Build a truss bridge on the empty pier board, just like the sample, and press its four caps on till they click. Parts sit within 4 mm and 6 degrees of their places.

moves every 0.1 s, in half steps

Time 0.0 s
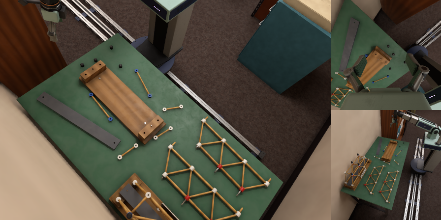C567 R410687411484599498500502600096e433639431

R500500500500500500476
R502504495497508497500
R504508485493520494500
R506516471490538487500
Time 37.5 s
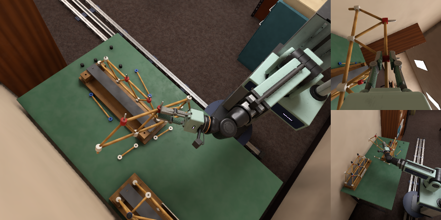C567 R519669319403485521521406529019e594678322

R415524573504580489500
R401524563502580486500
R395526559501578484500
R389528560501578482500
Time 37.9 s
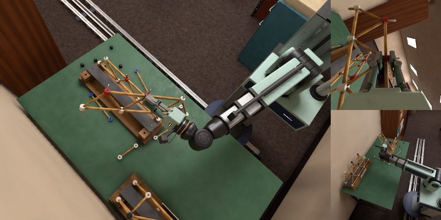C567 R505673330421491561524404517019e570679310

R385530560502578479500
R379532563502576479500
R375536562499574478500
R376544562499568478500
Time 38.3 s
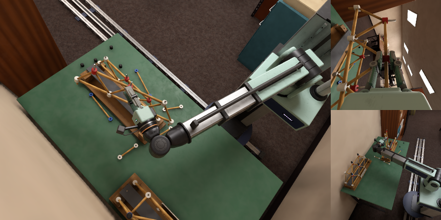C567 R486678340453498588518402507019e534680303

R380556560499562478500
R398572551502550479500
R422586541504536480500
R450586525503522483500
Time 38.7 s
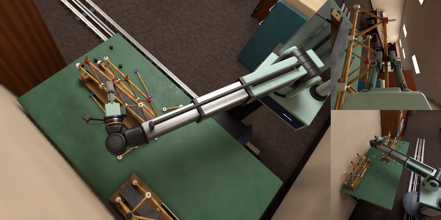C567 R470687348480501598509400503019e501687304

R474578514503510488500
R487560506502504490500
R495542504
R498526501
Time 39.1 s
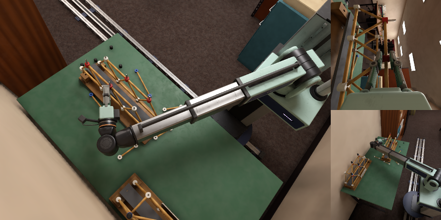C567 R465700351487500599501400500019e495697305

R498512501501500497500
hold
hold
R500500500
hold
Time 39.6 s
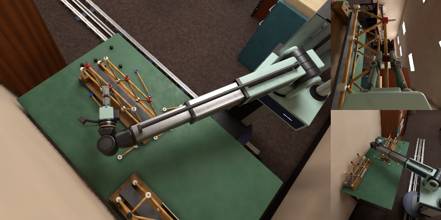C567 R465701351487500599500400500019e495699305

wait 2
R500502500500502500500
R500506500
R501510502500504500500
R501512502
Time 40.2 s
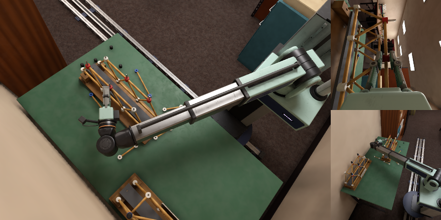C567 R465702351488500599500400500019e495700305

R500510500
R500508500
R502506499
R502506499
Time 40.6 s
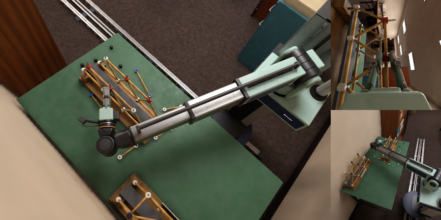C567 R465704351489500599500400500019e494701305

R500506500
R500508500
R500512500
R500514500
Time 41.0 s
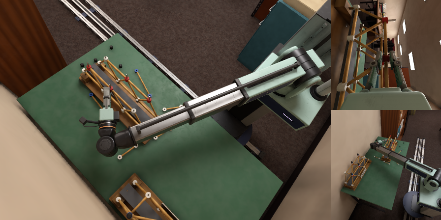C567 R465705351489500599500400500019e494702305

R500514500
R500514500
R500514500
R500514500
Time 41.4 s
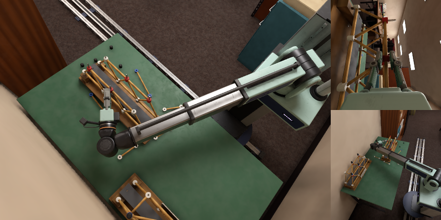C567 R465707351489500599500400500019e494704305

R500514500
R500514500
R500512500
R500508500
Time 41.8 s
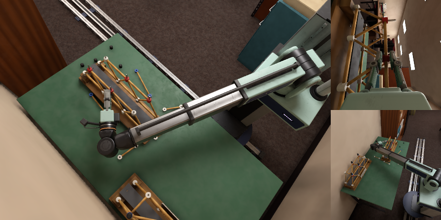C567 R465710351489500599500400500019e494707305

hold
hold
R500500500500500500515
hold
hold
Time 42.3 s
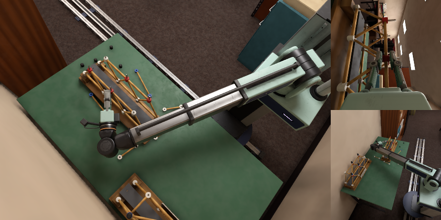C567 R465710351489500599500400500022e494707305

hold
hold
R496500495
R487500486
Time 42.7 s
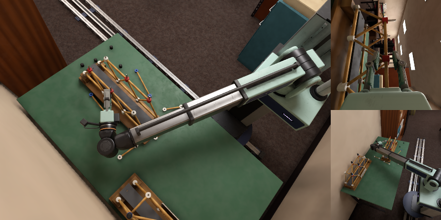C567 R465710351489500599500400500035e494707304

R477498475
R470494468
R473480471499500503500
R483462482498500505500
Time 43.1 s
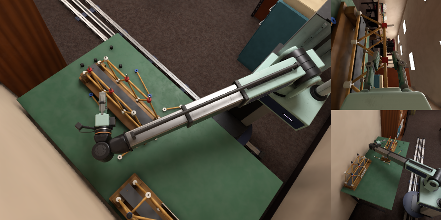C567 R461709346489500599500400500035e490706300

R492434493498500510500
R498408501495498513500
R502382504495496518500
R504368505495494522500
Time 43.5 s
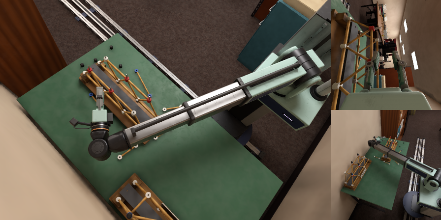C567 R460696346488502599507400503035e489694300

R508358507496490528500
R510356511496484535500
R518362520498472543500
R527376529503458554500
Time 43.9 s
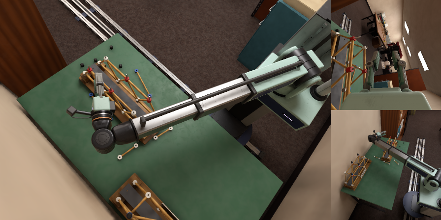C567 R461673347480502598524403507035e495673302

R536406539504444562500
R542444544507434563500
R548484551505426559500
R551516553503420554500
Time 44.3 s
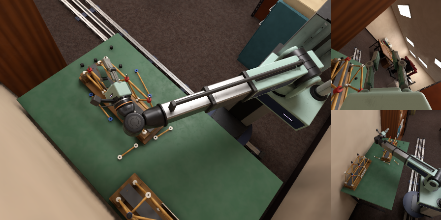C567 R468662356447485583554418520035e518670316

R557542557496414544500
R560560558489410534500
R566578562481408520500
R570592565473408508500
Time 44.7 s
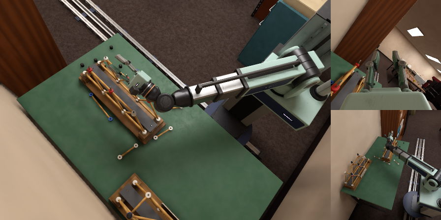C567 R478671365417476550551431552035e545682341

R572602566464414494500
R571608564458424480500
R567606559457436469500
R559596552458450466500
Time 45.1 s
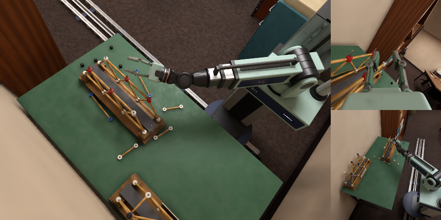C567 R487685374402489519522441578035e567689368

R547580544465464468500
R533562533472476473500
R523546525478484477500
R517540523482488480500
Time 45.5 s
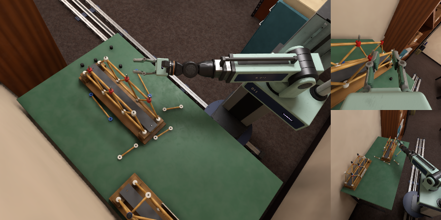C567 R494697381400508501498456590035e575690380

R516540521484490479500
R521554530478490472500
R527574538471488461500
R537598547463490449500
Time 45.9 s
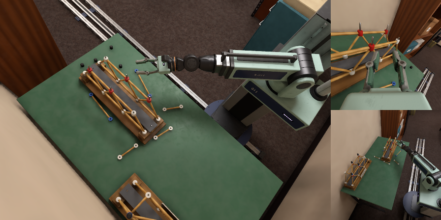C567 R497704384402520494487466593035e577690387

R549616548460492441500
R549630539464496442500
R545638530473500446500
R531632519482500456500
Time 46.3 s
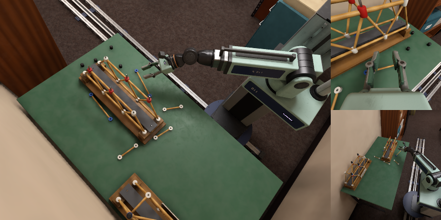C567 R505727392415549483477493597035e578694397

R518614511489502467500
R509580505494500478500
R504546500
hold
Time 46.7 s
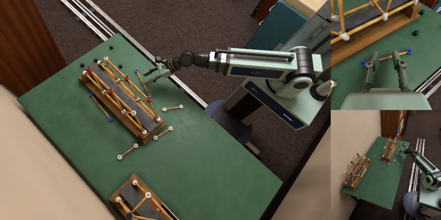C567 R506739392421558481477500597035e576701399

hold
hold
hold
B500501500
B500509500
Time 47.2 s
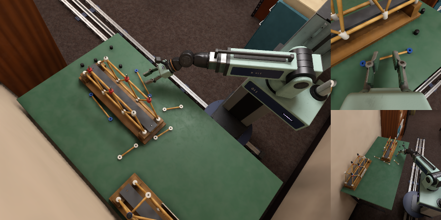C567 R507740392421559481477500597035e576701399

B500523500
B501538500
B501550500
B500557499
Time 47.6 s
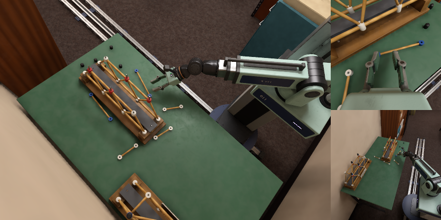C567 R519740380421559481477500597035e586701389

B501560499
B501559500
B500554500
B501545500
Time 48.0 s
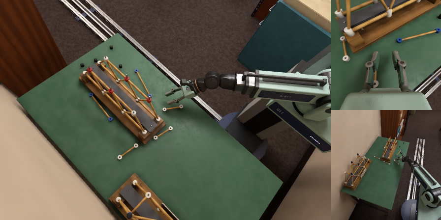C567 R537739364421558482477500597035e604701372

B501533499
B500519500
hold
hold
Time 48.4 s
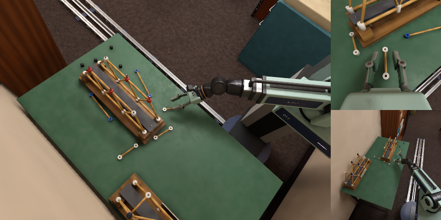C567 R542740359421559482477500597035e611701365

hold
hold
hold
hold
R503500497
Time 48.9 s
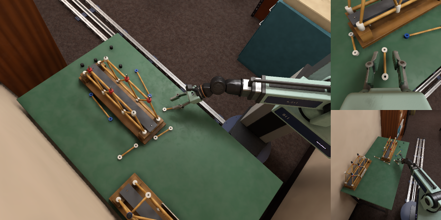C567 R542740359421559482477500597035e611701365

R506500493
R506500493
R506500493
hold
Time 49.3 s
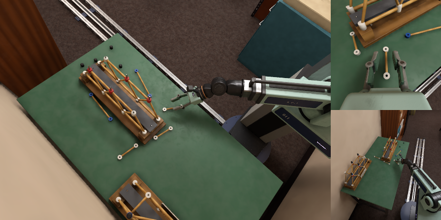C567 R543740358421559482477500597035e612701365

hold
hold
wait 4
R500518500500500500490
R499534498
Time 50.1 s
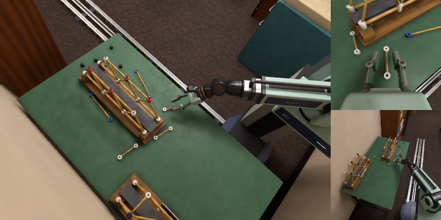C567 R543741358421559482477500597033e612701364

R499544498
R499544498
R500536500
R500526500
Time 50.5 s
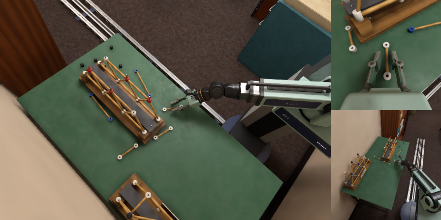C567 R543748357421558482477500597025e611707364

R500516500
R500510500
hold
hold
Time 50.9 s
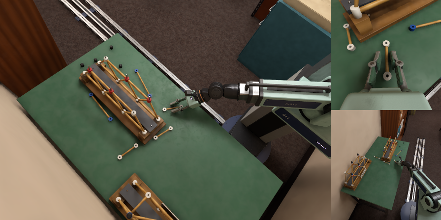C567 R543749357421559482477500597025e611709364

hold
R500500500500500500476
hold
hold
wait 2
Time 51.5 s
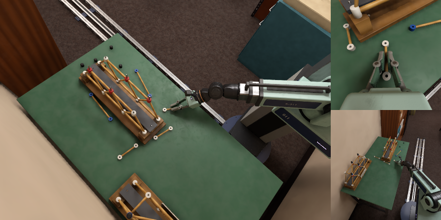C567 R543749357421559482477500597007e611709364

hold
R500496500
R500480500
R500458500
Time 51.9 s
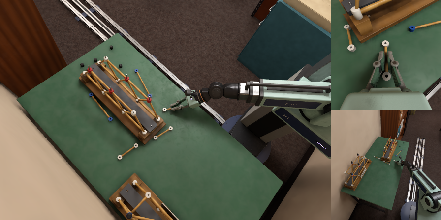C567 R543748357421559482477500597007e611708364

R500430500
R498406501500498500500
R494386501
R488372503498496501500
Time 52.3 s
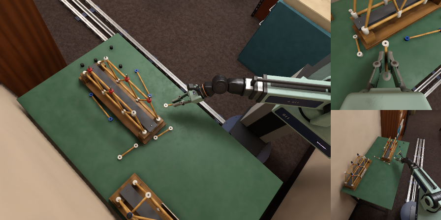C567 R542735357421559481477500597007e611697364

R481368502498494501500
R470366503499492503500
R453374504501488502500
R437382507501484502500
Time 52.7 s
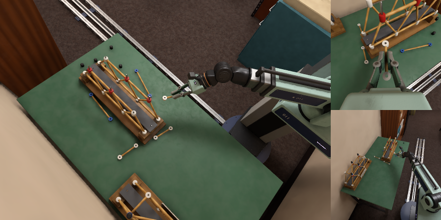C567 R537711358422559477472500596007e607680366

R414400509500480500500
R395418511498474501500
R380440512498470501500
R372456513499468503500
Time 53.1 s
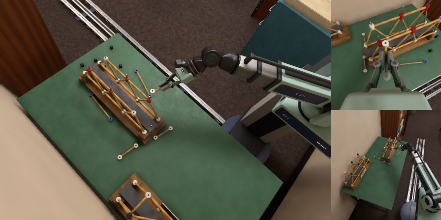C567 R520698360426559466458500591007e590668373

R368470515501468502500
R366480516501466502500
R364484515500466500500
R365486514500466500500
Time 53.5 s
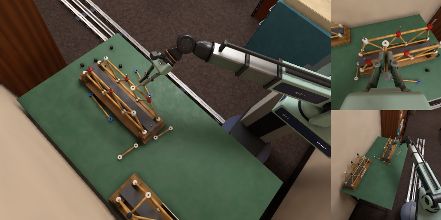C567 R501695362433559455444500583007e564664382

R376486513500470500500
R390486511500472500500
R412488510498478501500
R431494508498482501500
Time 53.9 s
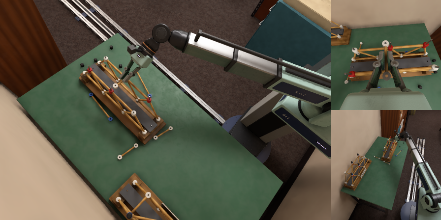C567 R481693363442558444430500572007e540662389

R456502505
R475508503
hold
hold
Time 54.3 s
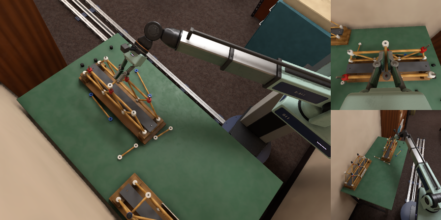C567 R477693364443558441428500569007e533663391

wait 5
R500502500
R500506500502500499500
R500510500
R500514500
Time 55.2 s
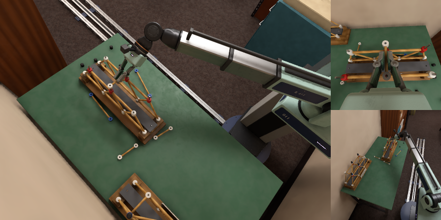C567 R477694364444558442428500569007e533663391

R500514500
R500514500
R500514500
R500516500
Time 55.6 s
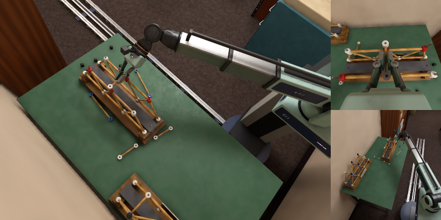C567 R477696364443559442428499570007e533665391

R500500500
hold
R500488500
hold
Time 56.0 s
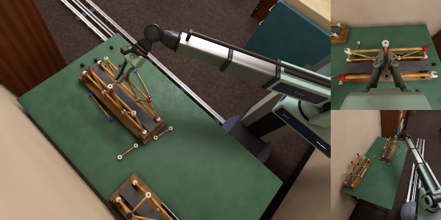C567 R477696364444559442428500570007e533665391

hold
hold
R500494500
R500488500
R500484500
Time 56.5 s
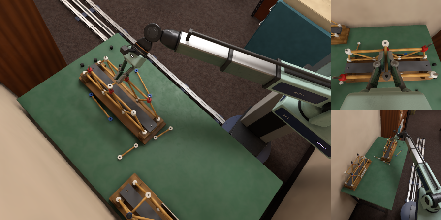C567 R477696364444559442428500569007e533664391

R500482500
hold
hold
hold
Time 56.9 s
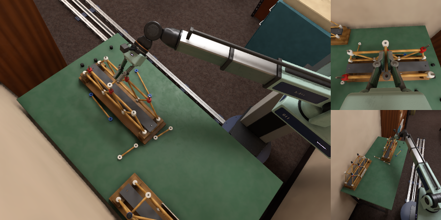C567 R477693364444559442428500569007e533662391

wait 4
R500500500501500497500
R500504500502500495500
R498506501503500492500
R497508499502498490500
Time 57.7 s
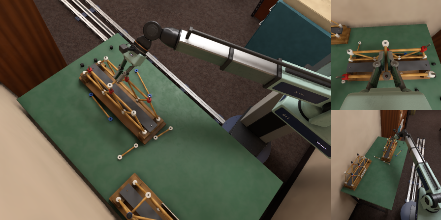C567 R477694364445561443428501569007e532662391

R497506499503500492500
R498506496502500495500
R501506497
R503506501
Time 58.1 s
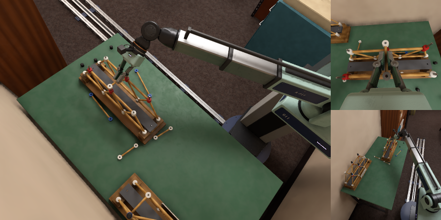C567 R476695364447563443428502569007e530661391

R502504504
R499502503
R497502499
R498502496
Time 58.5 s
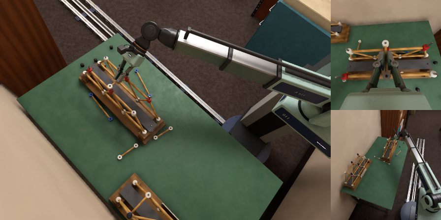C567 R476695364447563443428503569007e530662391

R501502497
R503502501
R502502504
R499502503
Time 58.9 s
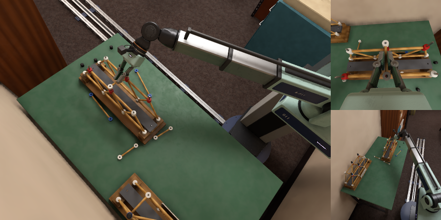C567 R476696364447563443428502569007e531662391

R497502499
R498502496
R501502497
R502502499
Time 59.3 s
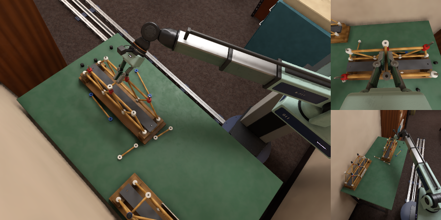C567 R476696364447563443428502570007e530662391

R501506502
R500508500
R500512500
R500514500
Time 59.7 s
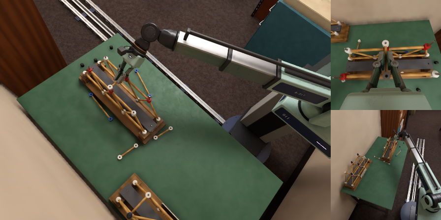C567 R476697364447563443428502569007e531663391

R500514500
R500514500
R500512500
R500512500
